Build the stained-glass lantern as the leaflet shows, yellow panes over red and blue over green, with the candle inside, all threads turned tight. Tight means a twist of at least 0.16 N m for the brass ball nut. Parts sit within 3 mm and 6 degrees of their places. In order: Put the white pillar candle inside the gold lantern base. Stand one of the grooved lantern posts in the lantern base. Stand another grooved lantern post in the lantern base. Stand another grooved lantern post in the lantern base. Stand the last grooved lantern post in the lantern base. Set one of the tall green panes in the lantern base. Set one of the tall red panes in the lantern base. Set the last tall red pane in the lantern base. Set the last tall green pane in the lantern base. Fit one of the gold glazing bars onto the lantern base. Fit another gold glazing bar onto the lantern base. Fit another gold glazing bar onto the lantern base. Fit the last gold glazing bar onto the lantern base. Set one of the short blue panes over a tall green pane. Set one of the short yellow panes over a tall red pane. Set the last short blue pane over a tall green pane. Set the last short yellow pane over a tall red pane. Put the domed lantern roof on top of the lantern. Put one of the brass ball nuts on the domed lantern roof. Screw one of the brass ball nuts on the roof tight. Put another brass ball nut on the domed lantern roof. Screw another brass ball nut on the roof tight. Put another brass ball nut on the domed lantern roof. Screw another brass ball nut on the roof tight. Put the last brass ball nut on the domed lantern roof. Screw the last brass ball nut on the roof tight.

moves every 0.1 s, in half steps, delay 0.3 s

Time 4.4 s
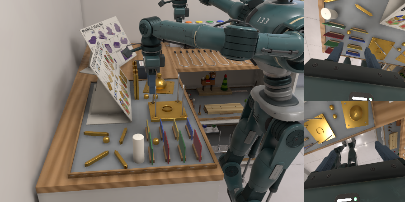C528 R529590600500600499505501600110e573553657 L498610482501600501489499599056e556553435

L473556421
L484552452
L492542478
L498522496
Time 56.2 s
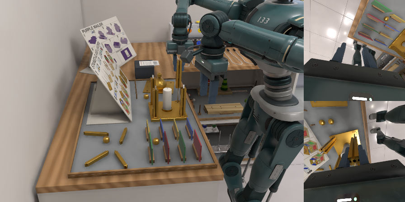C528 R528622554499600500600501509022e542550625 L541597444501600500471500596047e601556401

R497532500
R497512500
hold
hold
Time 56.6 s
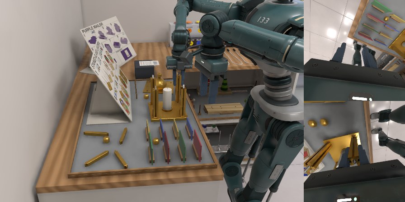C528 R528636554499600499600501509022e540556623 L541597444501600500471500596047e601556401

R500500500500500500500
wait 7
R500500500500500500510 L500502500500498500471
L496510505500488500500
L491522511500476500500
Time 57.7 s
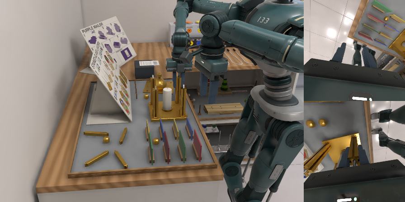C528 R528637554499600499600501509022e540557623 L541597444501600500471500596047e601556401

L481542521500454500500
L474560530500432500500
L469576537500416500500
R500498500 L465582541500408500500e451506517
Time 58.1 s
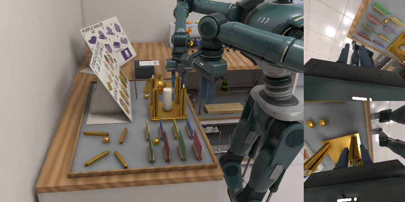C528 R528637554499600499600501509032e540557623 L540600445501600500463500593024e600556402

R499484502 L464586543500404500500e444508522
R497462500 L464584543499404502500e446512524
R497426500 L468584541500412503500
R500396503 L473578535500426503500
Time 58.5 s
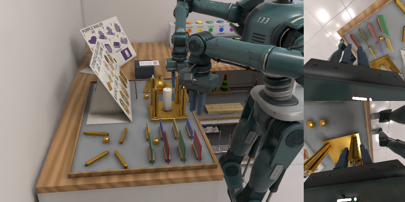C528 R528637554499600499600501509032e540556623 L534615452502600500419501558018e591558405

R499392517 L484560520502454501500
R498406539e535460540 L494540508500480500500
R496426573e551476565 L499520502500494500500
R493440603e567492583
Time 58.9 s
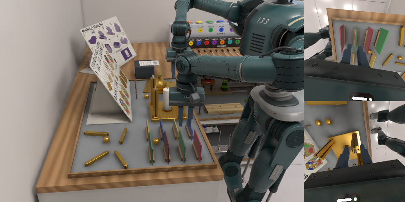C528 R527623555499600499600501509032e542550626 L527632461501600500400501499018e580562410

R490450619e578506589
R489450624
R491450622
R490454619
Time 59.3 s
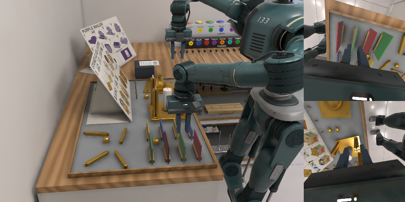C528 R527606569499600499600501509032e553545639 L526638462501600500401501489018e578563411

R491468602
R492484578
R494508546
R497524520
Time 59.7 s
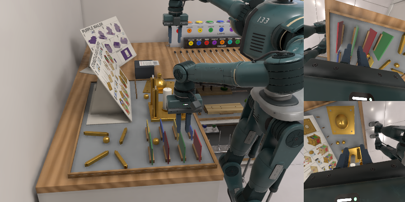C528 R525595595499600499600501509032e570549654 L527638462501600500401501489018e578563411

R499522507
hold
hold
hold
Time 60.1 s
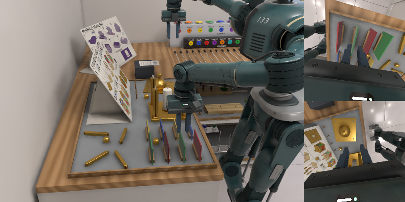C528 R524596606499600499600501509032e576554659 L527638462501600500401501489018e578563411

hold
hold
R498498499
hold
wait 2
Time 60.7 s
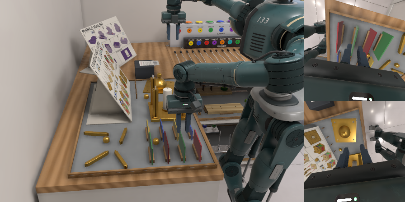C528 R524597606499600499600501509032e576554659 L527638462501600500401501489018e578563411

L499510502
L499522502
L502538501
L500546500
L500542500
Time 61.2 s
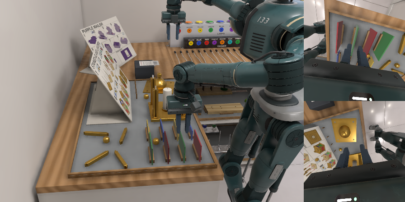C528 R524596606499600499600501509032e576553659 L526640462501600500401501490018e577564411

L500530500
L500516500502500501500
hold
hold
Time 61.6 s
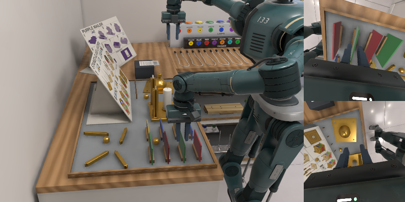C528 R524596606499600499600501509032e576553659 L527648462501600500401501489018e576568412

hold
L500500500500500500482
hold
hold
hold
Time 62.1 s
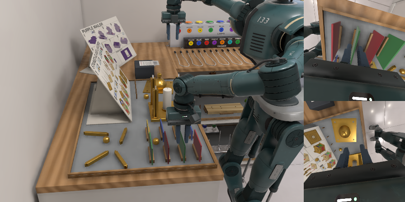C528 R524597606499600499600501509032e576553659 L526649462501600501401501489018e576568412

hold
hold
L500492500
L500476500
L500448500
